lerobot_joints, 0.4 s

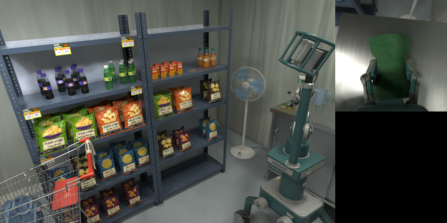R joints 59 52 64 46 58 85, 481 -527 920, 63 14 -76, 22 -98 0, 43. Base. Camera -760 1385 1782, 83 -40 -39, -46 -88 -6
{"j1.pos": 58.9, "j2.pos": 52.3, "j3.pos": 64.2, "j4.pos": 45.9, "j5.pos": 58.5, "j6.pos": 85.2, "grip.pos": 61, "forward.pos": 0.0, "left.pos": 0.0, "turn_left.pos": 0.0}

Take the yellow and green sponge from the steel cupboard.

{"j1.pos": 58.8, "j2.pos": 52.6, "j3.pos": 64.1, "j4.pos": 45.9, "j5.pos": 58.4, "j6.pos": 85.2, "grip.pos": 58, "forward.pos": -0.1, "left.pos": 0.1, "turn_left.pos": 0.0}
